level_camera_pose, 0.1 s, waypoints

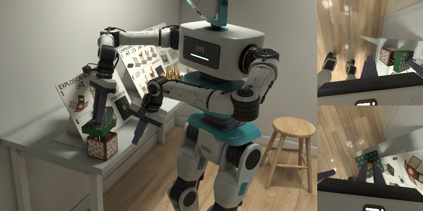R -223 637 1352, -15 97 -16, -59 4 81, 20. L -67 680 1256, -31 93 22, -92 -35 19, 0. Base. Camera 802, 1 39 92, 100 -3 0
R444659588485597484441504581020 L483670564469593522408465519000 B500500500

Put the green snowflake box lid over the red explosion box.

R445662588484597483441504581000 L483670564469592522408465519000
